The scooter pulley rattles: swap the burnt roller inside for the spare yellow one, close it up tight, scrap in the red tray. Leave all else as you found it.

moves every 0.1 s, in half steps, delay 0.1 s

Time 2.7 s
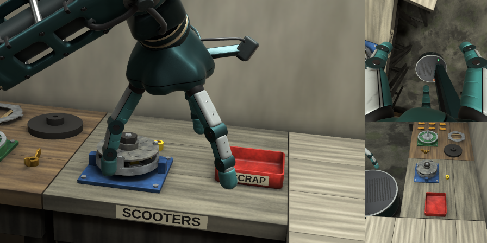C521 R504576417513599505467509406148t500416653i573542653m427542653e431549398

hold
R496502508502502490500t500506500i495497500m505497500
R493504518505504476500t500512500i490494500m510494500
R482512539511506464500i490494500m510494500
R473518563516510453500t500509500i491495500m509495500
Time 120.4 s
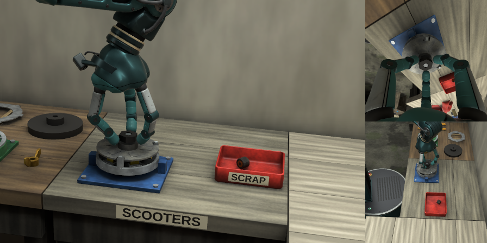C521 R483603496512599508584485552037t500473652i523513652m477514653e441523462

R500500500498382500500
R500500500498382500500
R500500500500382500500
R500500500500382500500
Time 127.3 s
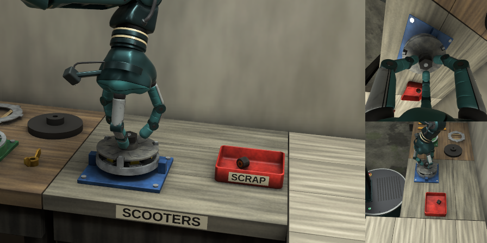C521 R483603496502599515513485598037t500473652i523513652m477514652e437526464

R500500500498380500500
R500500502500382500500
R500500502500382500500
R500500500500382498500
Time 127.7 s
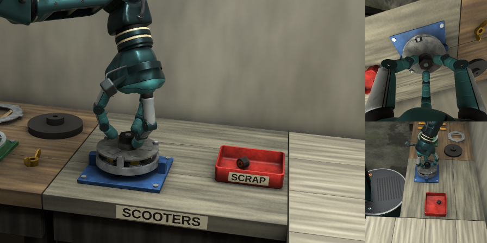C521 R483603496490599510433485573037t500473652i523513652m477514652e429534460

R500500500500390498500
R500500500500430498500
hold
hold
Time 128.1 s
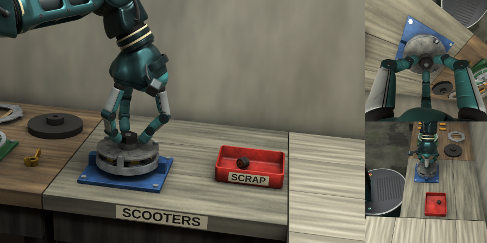C521 R483603496487599502403487518037t500473652i523513652m477514652e424540455

hold
R500500498500504502500t500505500i495497500m505497500
R500500498500508502500t500511500i491495500m510494500
R500498500500510500500t500503499i497498499m504498499
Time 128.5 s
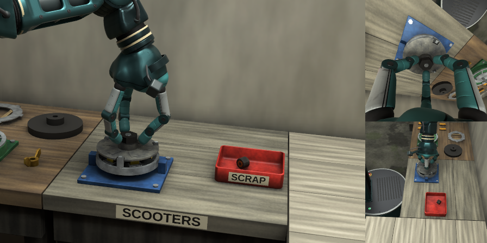C521 R483603496486599502403486520033t500475652i521512652m478513653e424540455

R500498500500516500500t500508497i490494496m510494496
R498500500500552500500t500512494i484491491m516491491
R498500498500590500500t500515494i481489490m518489490
R498500498500610500500i483490490
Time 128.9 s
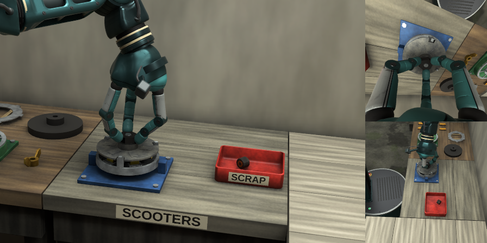C521 R483603496487599507412486546024t500479652i517510652m483510652e425539456

R498500500500612500500t500513494
R498500500500614500500
R498500500500614500500
R498500500500614500500
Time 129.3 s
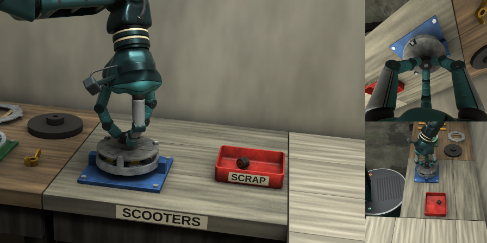C521 R483603496497599514475486596023t500480652i517510651m483510652e431533461

R500500502500612502500
R500500502500612502500
R500498502500614500500
R500498502500614500500
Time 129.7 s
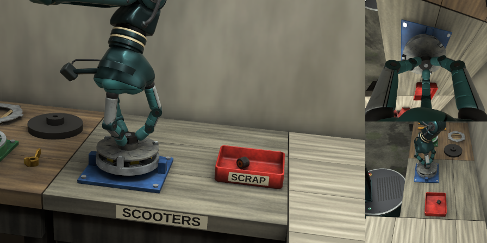C521 R483603496508599512553486583023t500480652i517510651m483510652e439524464

R500500502500614500500
R500500502502614500500
R500500502502612500500
R502500502500612500500
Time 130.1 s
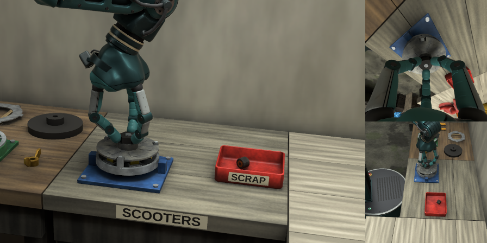C521 R483603496514599502598486516023t500480652i517510651m483510652e441524462

R502500502500614500500
R502500502500614500500
R502500502502614500500
R502500502502612498500
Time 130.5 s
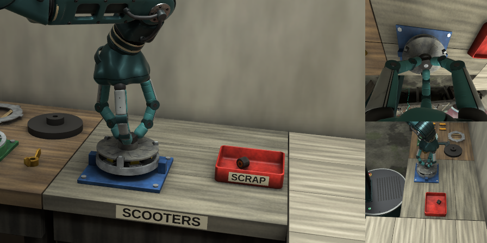C521 R483603496511599491578486439023t500480652i517510651m483510652e437531456

R502500500500612498500
R502500500500614500500
R502500500500606500500
R502498500500566500500
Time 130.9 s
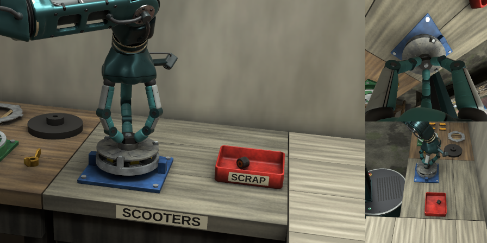C521 R483603496501599486507486401023t500480652i517510651m483510652e430539451

R500498500500526498500
hold
hold
R500500500500494500500t500510496i488493494m513492493
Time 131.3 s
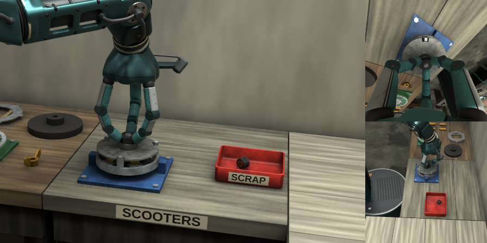C521 R483603496499599486487486402023t500480652i517510651m483510652e427541450

R500502500500490500500t500503499i496497498m505497498
R500502500500490500500t500499500i501500500m499500500
R500502500500486500500t500499500
R500502500504456502500t500498500i501501500m499501500
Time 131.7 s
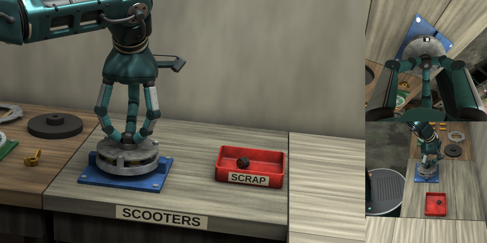C521 R483603496500599486493486401026t500479652i518511652m481511652e428541450

R500502498508424504500t500497500i502501500m498501500
R500502496512410504500t500496500i503502500m497502500
R500500498512408506500
R500500498510408508500
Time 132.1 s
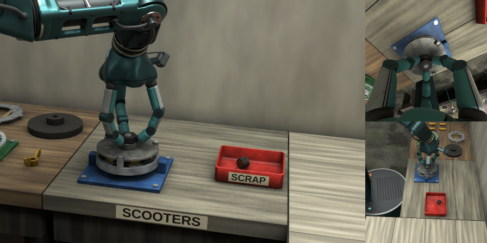C521 R483604496503600494545493411032t500475652i521512652m479512653e432538450

R502500500508414508500
R500500500506444506500m499501500
R500498500502478504500t500499500i501501500
R498498500500496502500
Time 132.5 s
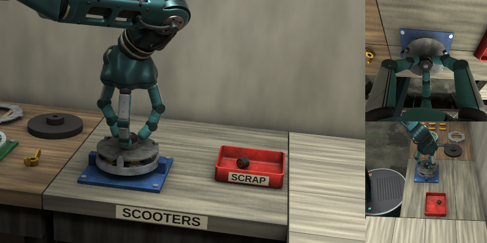C521 R483604496500600500583500444035t500474652i522513652m477513652e443527454

R500498500
hold
Ri501501501
Rt500501501i499499501m502499500
